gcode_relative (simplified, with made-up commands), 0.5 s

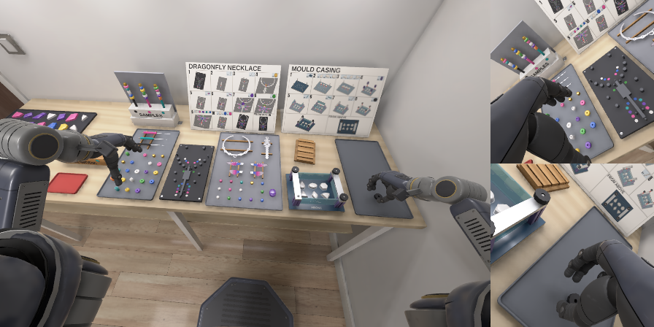R 473 -428 60, -1 1 -100, 97 23 -1, 33, tips 15 22 124, 23 70 125, 7 71 125, -10 40 66, -21 39 60. L 404 368 230, 0 0 -100, -100 0 0, 96, tips 15 12 123, 21 -106 124, 4 -106 125, -13 -107 122, -28 -104 102. Base. Camera 106 6 664, 60 5 -79, 9 -100 0

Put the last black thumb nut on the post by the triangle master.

T1 G91 G1 X8.9 Y-30.8 Z-13.2 A-0.1 B-0.2 C6.9 S33.1
T1 M100 (middle) -1.1 -0.2 0.0
T2 G91 G1 X0.2 Y-0.3 Z0.0
